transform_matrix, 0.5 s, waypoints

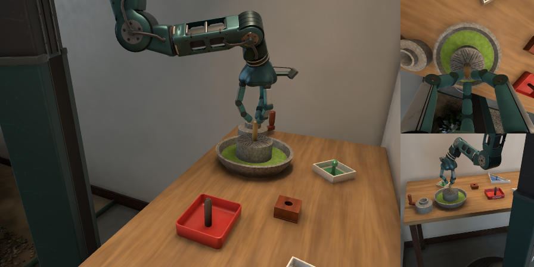R 440 -42 146, 0 0 -100, -68 -73 0, 17, tips 0 -17 152, 15 9 152, -15 8 152. Base. Camera 161 -771 399, 15 92 -37, 99 -17 -1
matrix: 0.734 -0.679 0.003 0.440 -0.679 -0.734 -0.002 -0.042 0.003 -0.001 -1.000 0.146; gripper: 0.017; thumb: 0.000 -0.017 0.152; index: 0.015 0.009 0.152; middle: -0.015 0.008 0.152
base: 0.000 0.000 0.000

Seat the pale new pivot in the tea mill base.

matrix: 0.734 -0.679 0.003 0.441 -0.679 -0.734 -0.002 -0.043 0.004 0.000 -1.000 0.149; gripper: 0.005; thumb: 0.000 -0.010 0.152; index: 0.010 0.005 0.152; middle: -0.009 0.005 0.153
